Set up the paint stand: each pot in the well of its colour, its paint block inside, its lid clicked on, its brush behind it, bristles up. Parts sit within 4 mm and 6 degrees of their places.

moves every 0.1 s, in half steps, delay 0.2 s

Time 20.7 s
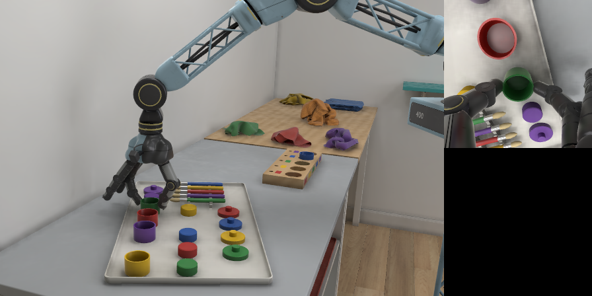C515 R459615553500600500406500533046t500464675i530609670m500534678r470608670e553480563

R502484500
R507474506m500488497r500495502
R517466515r500495502
R541464540r500495502
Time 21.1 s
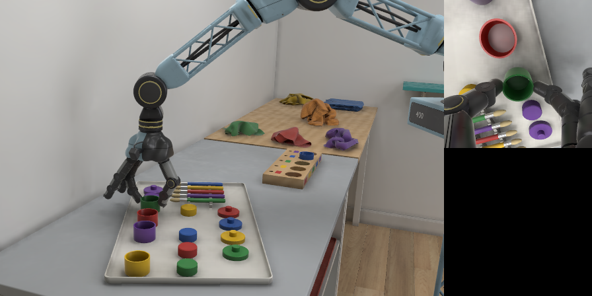C515 R459613553500600500406500533046t500464675i530606672m500534678r470601674e554479563

R567470563
R586480582
R597490589
R600494592500502498500
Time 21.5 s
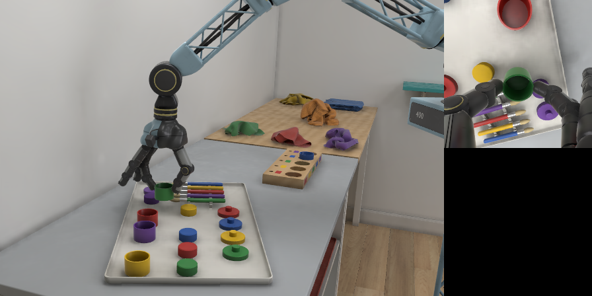C515 R469606563499600500406500533046t500464675i530606672m500534678r470596676e559467567

R600496594
R600498594
R602498594
R602498592
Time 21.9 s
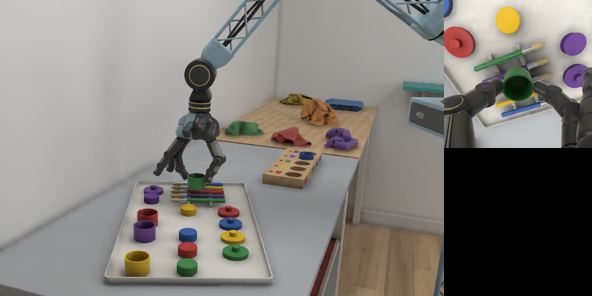C515 R490605582499600500406499534046t500464675i530606672m500534678r470595676e567451577

R600498592
R600498592
R600496594
R600498592
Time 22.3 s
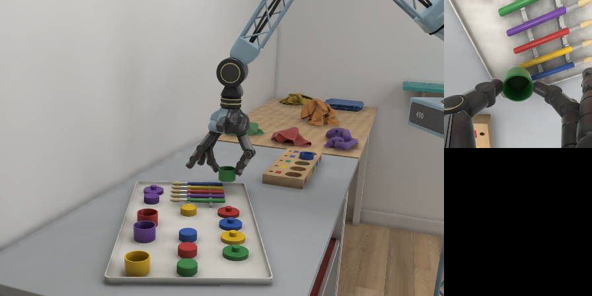C515 R511605602499600500406499534046t500464675i530606672m500534678r470595676e575441589

R600498592
R600498592
R600498594
R600498592
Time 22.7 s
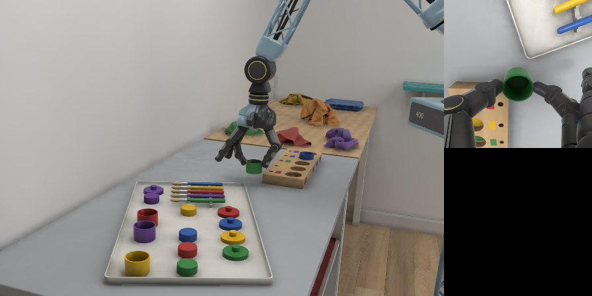C515 R532604621499600500406500534046t500464675i530606672m500534678r470595676e584434603

R602498592
R602498592
R598498591
R590502583
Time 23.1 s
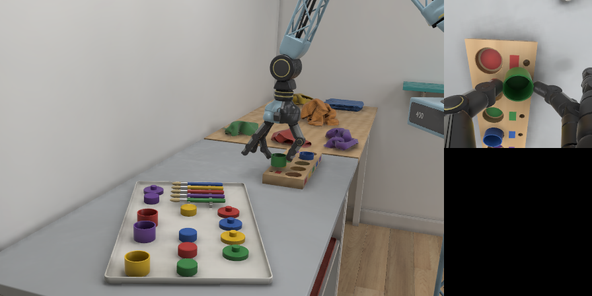C515 R554604641500600500406500534046t500464675i530606672m500533678r470595676e595430617

R579504572
R554510549
R530512528
hold
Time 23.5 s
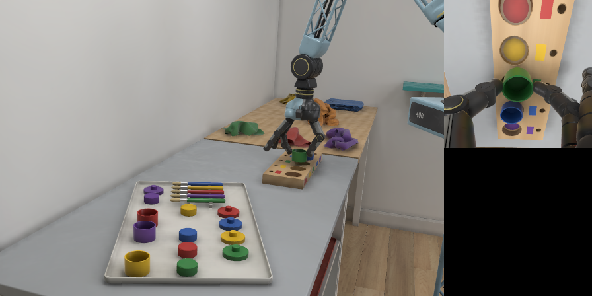C515 R572605657500600499406500534045t500465675i530606672m500533678r470595676e606428631

R503502503
hold
hold
R499508498504500501500
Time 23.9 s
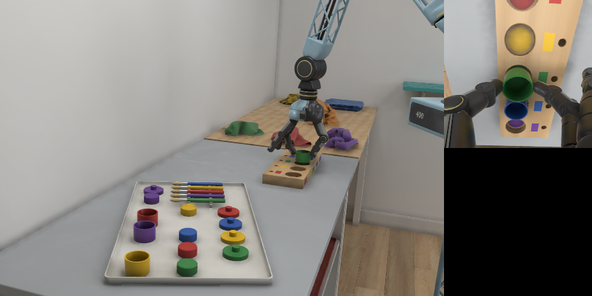C515 R574606659500600499406500534045t500465675i530606672m500533678r470595676e607429634

R499516496506500501500
R499520496
R500518498
R501518502
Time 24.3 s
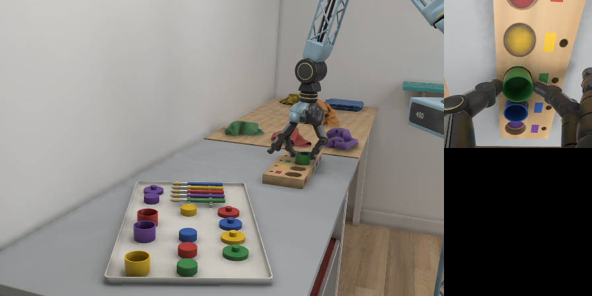C515 R574608659499600502406499534045t500465675i530606672m500533678r470595676e605430633

R500516500
R500510500
hold
hold
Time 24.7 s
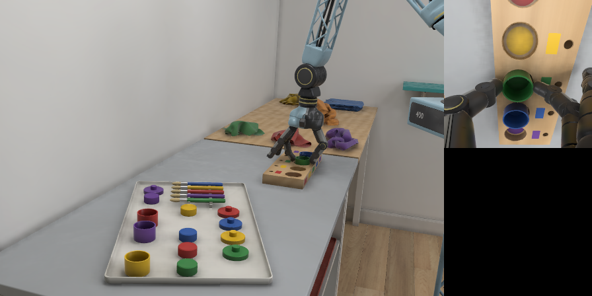C515 R574612659499600502406499534045t500465675i530606672m500533678r470595676e602432634

Rt500506500m500490498
R500498500t500502500m500497500
Rt500499500m500501500
hold
Rm500501500
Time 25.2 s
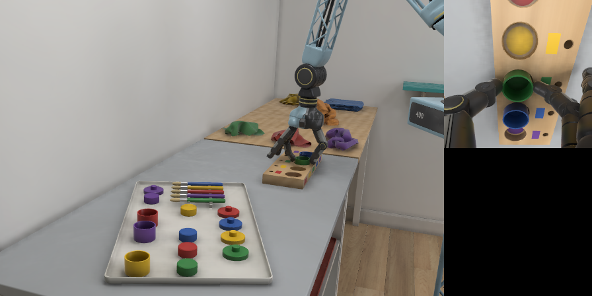C515 R574612659499600502406499534047t500464676i530606672m500534678r470595676e602433634

Rt500499500
Rt500497500m500503500
Rt500496500m500504500
Ri500502498r500504498
R499498498t500499500i500510493m500501500r500515492
R492486490t500496500i500514489m500503500r500520488
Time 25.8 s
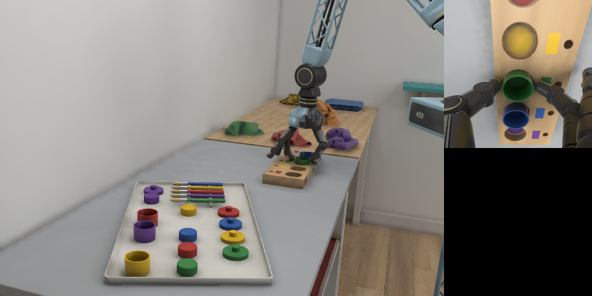C515 R574612659499600502406499534054t500460676i530606672m500538678r470595676e602433634

R481474479i500512491r500519488
R459474452i500510492r500513490
R436480428r500510493
R418488411i500504497m500501500r500506495
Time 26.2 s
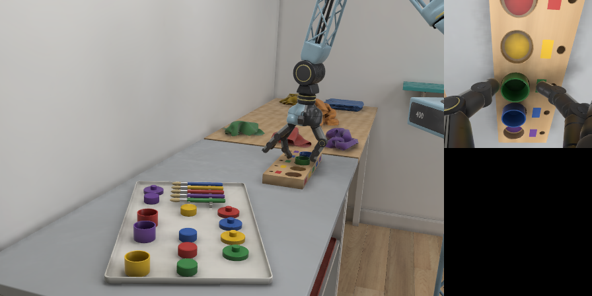C515 R571608656499600502406498534060t500457676i530619662m500541678r470616664e603431631

R411494403r500504497
R408498400
R408498400i500502498
R408498400
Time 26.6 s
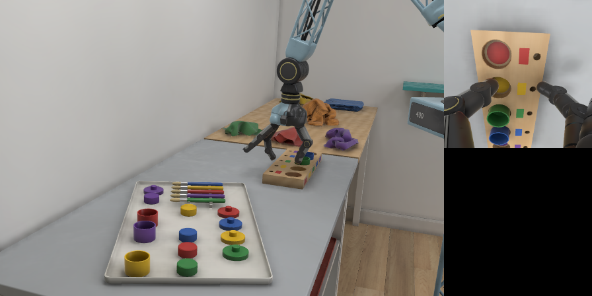C515 R556606640499600502406499534061t500456676i530623658m500541678r470624658e595430616

R410498400498500501500
R410498400e465518444
R409498402
R410498400
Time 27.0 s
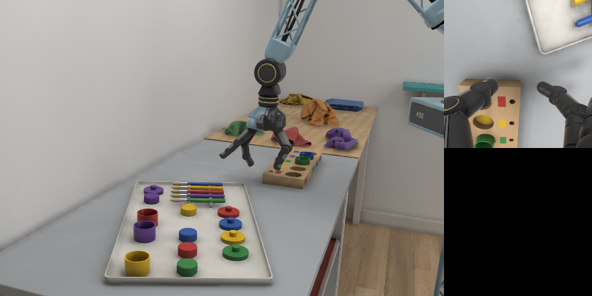C515 R535606616500600502406499534062t500456676i530623659m500541678r470625657e585433600

R410500399
R410498400
R409498402498498500500
R410498400
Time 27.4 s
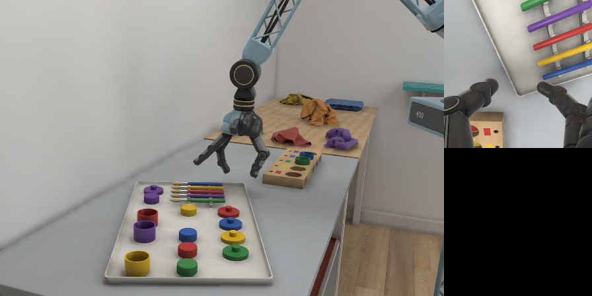C515 R516605595500600502406499534062t500456676i530623659m500541678r470625657e578437586

R410500400
R410500400
R409498402
R409498402
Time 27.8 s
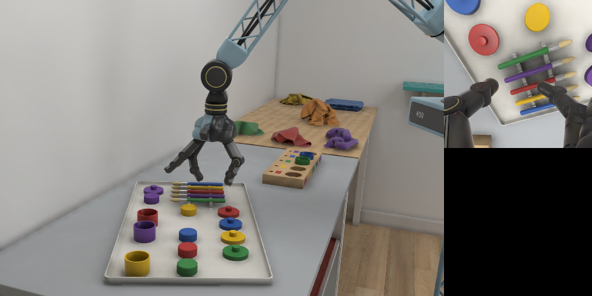C515 R497605574501600501406500534062t500456676i530623659m500541678r470625657e571446573

R410498400
R410500399498500501500
R411500403
R421502414
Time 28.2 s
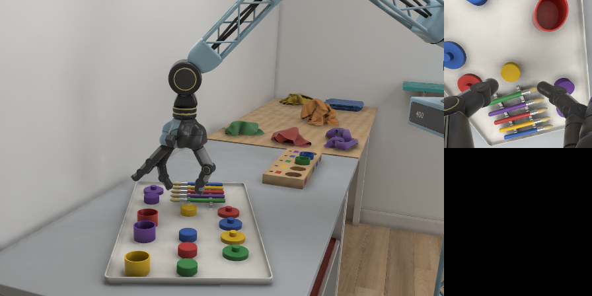C515 R478605553501600501406501534062t500456676i530623659m500541678r470624657e565457561

R435506425
R457508450
R476510473
R490506491
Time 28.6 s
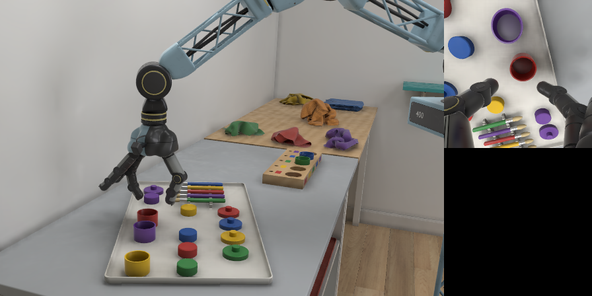C515 R462606536501600501406501534062t500456676i530623659m500541678r470624657e558472552

hold
hold
hold
R500512502
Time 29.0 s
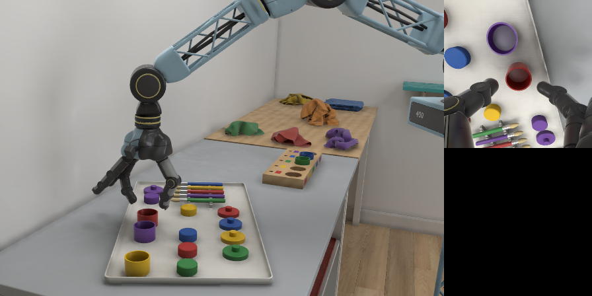C515 R460607534500600500406500534062t500456676i530623659m500541678r470624657e557477550

R500526502
R500534500
R500530500t500501500i500502498m500498500
R500522500t500505500m500495500
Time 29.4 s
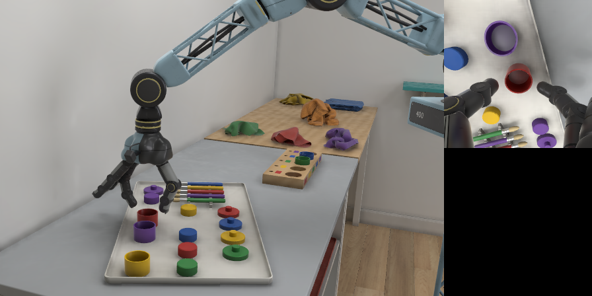C515 R460610534500600500406500534062t500456676i530623659m500541678r470624657e556478550

R500518500t500508500m500491500
R500510500t500511500m500489500
Rt500501500m500497499
Rt500503499i500501499m500494498r500497502
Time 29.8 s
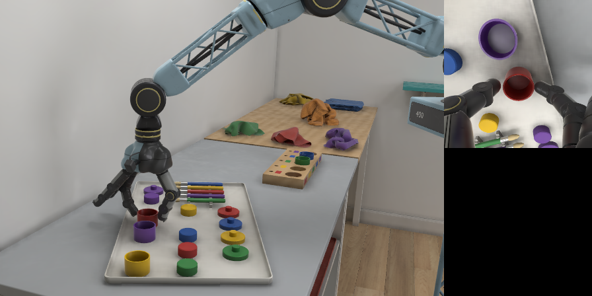C515 R460615534500600500406500534051t500461676i530622659m500535678r470624657e555482550

Rt500506499i500496503m500489497r500493506
Rt500508498i500493506m500489497r500493506
Ri500492506m500489498r500492506
Rt500508499i500494504r500492506
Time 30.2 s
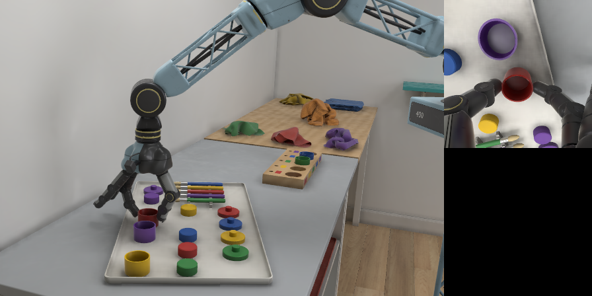C515 R460615534500600500406500534046t500463676i530618663m500533677r470620661e555482550

Ri500495503r500492506
Ri500494504r500492505
Ri500492505m500488497r500492505
Rr500492505
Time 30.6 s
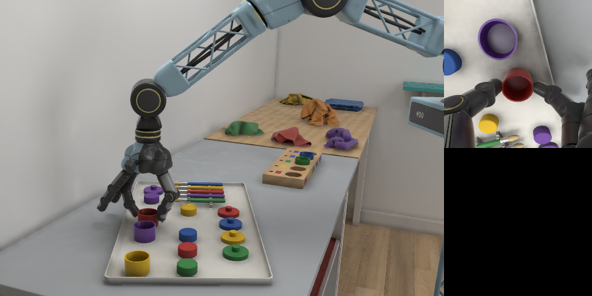C515 R460615534500600500406500534046t500464676i530610669m500533678r470612667e555482550

R500492500r500492504
R501484502
R507474506i500498501
R517468515r500496502
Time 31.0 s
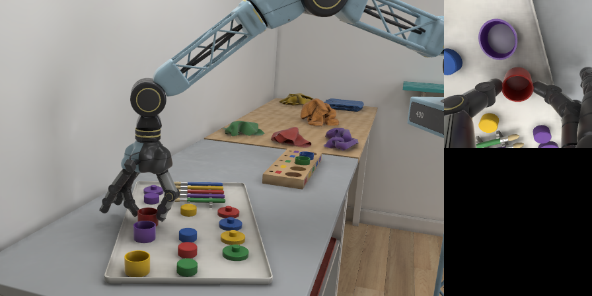C515 R460614534500600500406500534046t500464676i530603673m500533678r470600674e555481550

R540466537
R565468560
R585478578i500498501r500498501
R594488584
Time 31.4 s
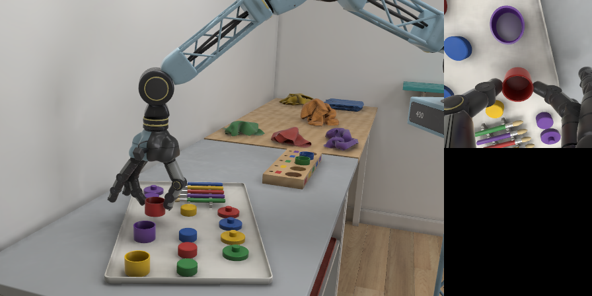C515 R466608539500600500406500534046t500464676i530601674m500533678r470596676e558473552

R597496589
R597496589
R596496591
R598498591
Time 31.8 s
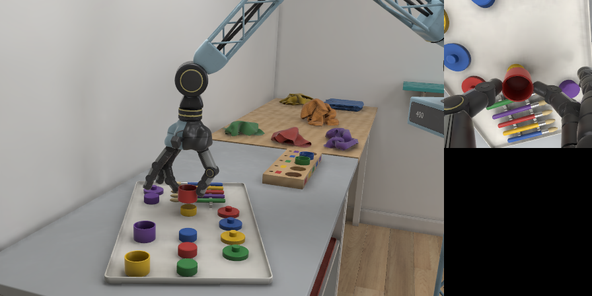C515 R485606557499600500406499534046t500464676i530600675m500533678r470595676e566455561

R599498589
R597498589
R597498589
R597498589
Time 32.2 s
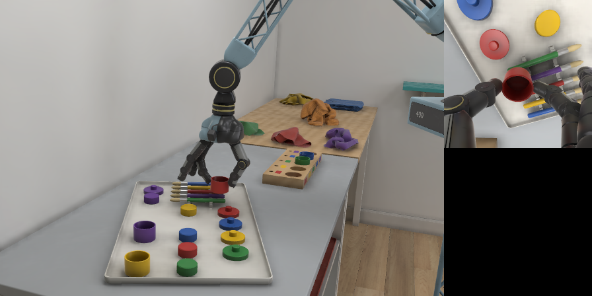C515 R506605576499600500406499534046t500464676i530600675m500533678r470595677e573443572

R597496589
R597496589
R597498589
R599498589
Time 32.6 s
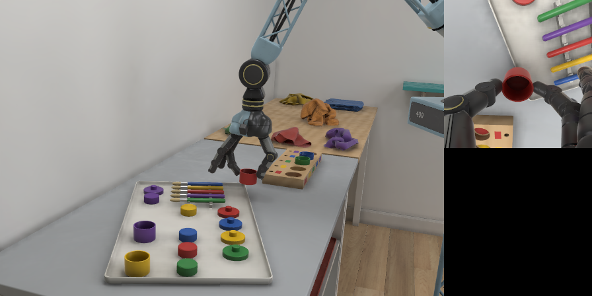C515 R526604594499600500406499534046t500464676i530600675m500533678r470595677e581434584

R599498589
R597498589
R589504581
R575506569
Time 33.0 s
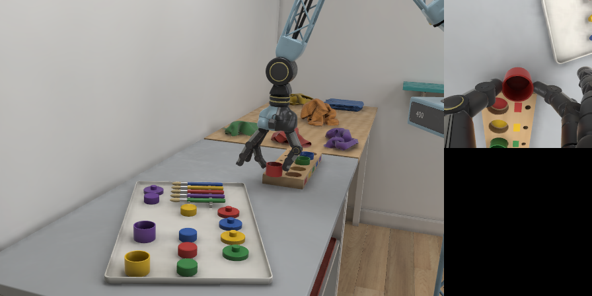C515 R547604613499600500406500534046t500464676i530600675m500533678r470595677e589428598

R552510546
R530510526502500499500
R512508509
hold
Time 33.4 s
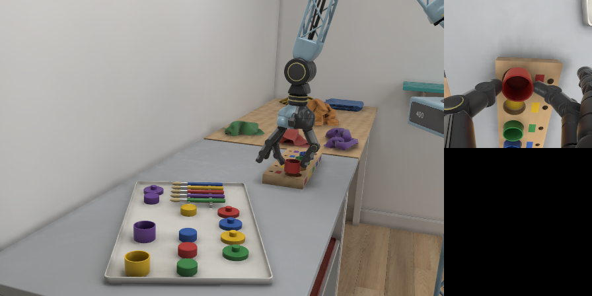C515 R561606626500600499406500534046t500464676i530600675m500533678r470595677e596427611

hold
hold
hold
hold
R500508502499500498500
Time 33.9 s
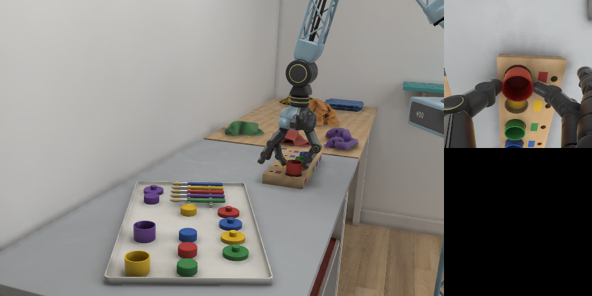C515 R562606627500600500406500534046t500464676i530600675m500533678r470595677e595427611

R498516501
R498520501
R500518500
R500518500t500508498i500499500m500489498
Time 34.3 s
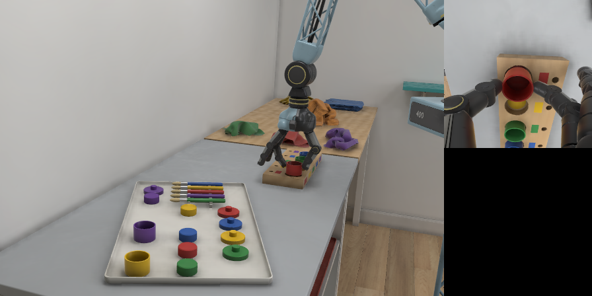C515 R562608627501600500406501534046t500464676i530600675m500533678r470595677e593429612

R500516500
R500510500
Ri500497501
hold
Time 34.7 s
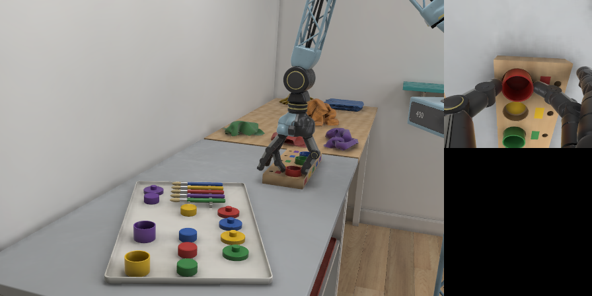C515 R562612627501600500406501534046t500464676i530598675m500533678r470595677e591431613

hold
Rt500504499m500494499
R500500500t500501500i500502499m500499500
Rt500499500m500501500
hold
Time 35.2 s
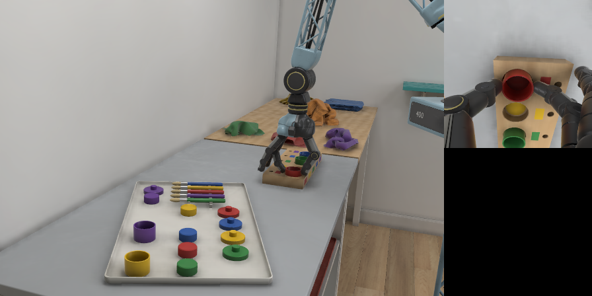C515 R562612627501600500406501534046t500464676i530596676m500533678r470595677e590432613

R500500500t500499500m500501500
Rt500499500m500501500
Rt500496500m500505500
Rt500495500m500505500
